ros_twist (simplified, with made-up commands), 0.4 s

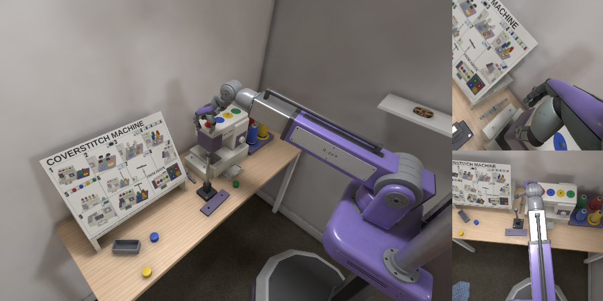R 737 77 303, -6 -1 -100, 99 16 -6, 44, tips 15 18 122, 24 77 123, 7 77 122, -9 32 78, -18 32 70. Base. Camera 203 705 921, 41 -63 -66, -79 -61 8

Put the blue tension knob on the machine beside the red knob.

twist: {linear: {x: -0.020, y: 0.201, z: -0.104}, angular: {x: 0.00, y: -0.02, z: -0.07}}
gripper: {position: 0.044}
thumb: {thumb_x: 0.000, thumb_y: 0.000, thumb_z: 0.000}
index: {index_x: 0.000, index_y: 0.000, index_z: 0.000}
middle: {middle_x: 0.000, middle_y: 0.000, middle_z: 0.000}
ring: {ring_x: 0.000, ring_y: 0.000, ring_z: 0.000}
little: {little_x: 0.000, little_y: 0.000, little_z: 0.000}
cmd_vel: {linear: {x: 0.000, y: 0.000}, angular: {z: 0.000}}
